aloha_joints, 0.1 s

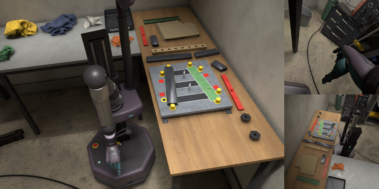R joints 17 36 0 145 -9 -38 1, 367 -62 634, 1 1 -100, 99 -17 1, 72, tips 15 -12 123, 15 106 124, 6 43 74, -10 41 66, -21 39 59. Torso joints 491. Base. Camera 1044 -88 1804, -69 20 -70, 33 94 -6
[0.304, 0.624, -0.004, 2.531, -0.153, -0.666, 0.024, 0.75, 0.015, -0.012, 0.123, 0.015, 0.106, 0.124, 0.006, 0.043, 0.074, -0.010, 0.041, 0.066, -0.021, 0.039, 0.059, 0.491, 0.000, 0.000, 0.000]

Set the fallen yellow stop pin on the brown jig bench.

[0.304, 0.606, -0.005, 2.535, -0.158, -0.652, 0.029, 0.75, 0.015, -0.013, 0.123, 0.015, 0.106, 0.124, 0.006, 0.043, 0.074, -0.010, 0.041, 0.066, -0.021, 0.040, 0.059, 0.478, 0.000, 0.000, 0.000]
